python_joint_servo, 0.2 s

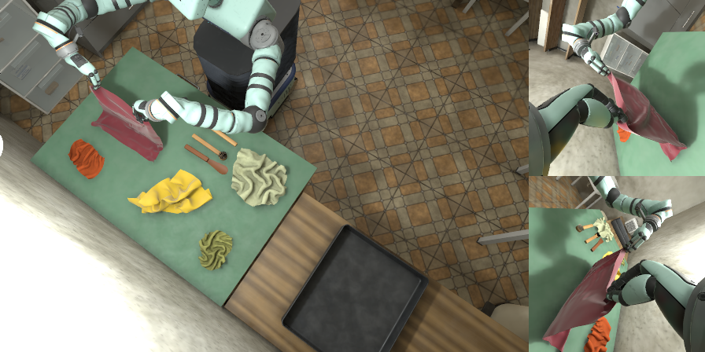R joints 103 61 -31 84 134 -98 -11, 650 -135 200, 30 14 -94, 4 99 16, 0, tips 14 36 105, 18 44 105, 4 42 106. L joints 107 54 -33 84 128 -96 -7, 651 78 201, 30 -14 -94, -4 99 -16, 0, tips 11 -46 101, 17 -35 102, 2 -43 108. Torso joints 39. Base. Camera 797 667 1245, -20 -15 -97, -57 82 -1
right.servo_j([1.800, 1.059, -0.536, 1.473, 2.339, -1.717, -0.198])
right.gripper.move(0.000)
right.move_thumb(0.014, 0.036, 0.105)
right.move_index(0.018, 0.044, 0.105)
right.move_middle(0.004, 0.042, 0.106)
left.servo_j([1.861, 0.938, -0.579, 1.470, 2.230, -1.676, -0.120])
left.gripper.move(0.000)
left.move_thumb(0.011, -0.046, 0.101)
left.move_index(0.017, -0.035, 0.102)
left.move_middle(0.002, -0.043, 0.108)
torso.move(0.039)
base.move(0.000, 0.000, 0.000)

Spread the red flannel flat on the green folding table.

right.servo_j([1.746, 1.107, -0.556, 1.577, 2.367, -1.690, -0.158])
right.move_thumb(0.017, 0.069, 0.084)
right.move_index(0.016, 0.022, 0.093)
right.move_middle(0.004, 0.029, 0.098)
left.servo_j([1.806, 0.975, -0.591, 1.576, 2.251, -1.664, -0.063])
left.move_thumb(0.017, -0.068, 0.086)
left.move_index(0.015, -0.021, 0.094)
left.move_middle(0.005, -0.026, 0.098)
torso.move(0.040)
